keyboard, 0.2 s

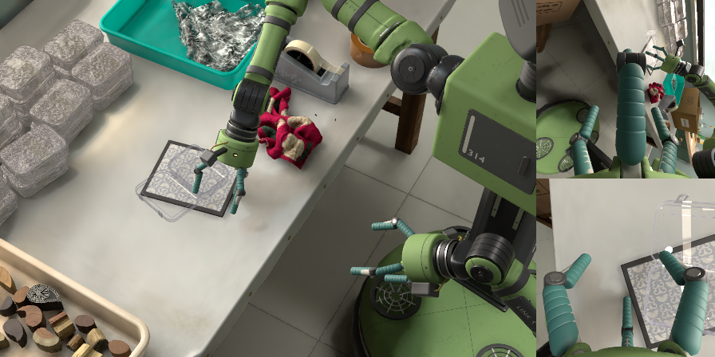R -139 1384 970, -31 80 -51, -95 -25 18, 100. L 144 1239 736, -74 57 35, -52 -82 24, 100. Camera 1423, -2 80 59, 100 3 0

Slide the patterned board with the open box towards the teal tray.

R> a4 f1 s1 x1
